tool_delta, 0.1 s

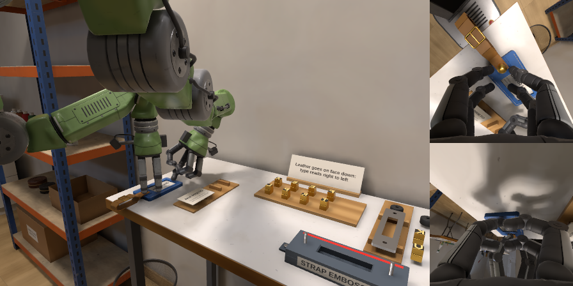R -123 314 770, -54 81 -22, 57 16 -80, 0, tips 0 0 147, 18 11 109, -18 11 108, -18 -11 109. L -175 304 690, 0 100 0, -27 0 96, 25, tips 19 20 146, 18 -21 146, -18 -20 147, -18 20 147. Base. Camera 336, 0 27 96, 100 1 0

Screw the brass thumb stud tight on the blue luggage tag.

R505505509499501500500t507497504i500500500m500500500r500500501 L501509500500500444501t500500500i500500500m500500499r500500500 B500500500
